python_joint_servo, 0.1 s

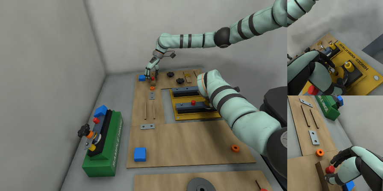R joints 30 50 -5 62 95 -75 -25, 542 -466 44, 0 0 -100, 87 50 0, 28, tips 13 19 105, 20 59 106, 6 59 106. L joints 66 1 -76 75 91 -57 8, 303 -216 39, -20 0 -98, 0 100 0, 21, tips 14 -16 91, 14 -61 91, 5 -38 52. Torso joints 286. Base. Camera 528 300 501, 8 -79 -60, -99 -2 -11
right.servo_j([0.517, 0.867, -0.085, 1.076, 1.649, -1.306, -0.430])
right.gripper.move(0.028)
right.move_thumb(0.013, 0.019, 0.105)
right.move_index(0.020, 0.059, 0.106)
right.move_middle(0.006, 0.059, 0.106)
left.servo_j([1.160, 0.021, -1.335, 1.304, 1.581, -0.997, 0.133])
left.gripper.move(0.021)
left.move_thumb(0.014, -0.016, 0.091)
left.move_index(0.014, -0.061, 0.091)
left.move_middle(0.005, -0.038, 0.052)
torso.move(0.286)
base.move(0.000, 0.000, 0.000)

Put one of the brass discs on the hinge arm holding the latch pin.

right.gripper.move(0.017)
right.move_thumb(0.012, 0.024, 0.105)
right.move_index(0.020, 0.053, 0.106)
right.move_middle(0.006, 0.053, 0.106)
left.gripper.move(0.026)
left.move_thumb(0.013, -0.012, 0.091)
left.move_index(0.013, -0.066, 0.091)
left.move_middle(0.005, -0.037, 0.054)
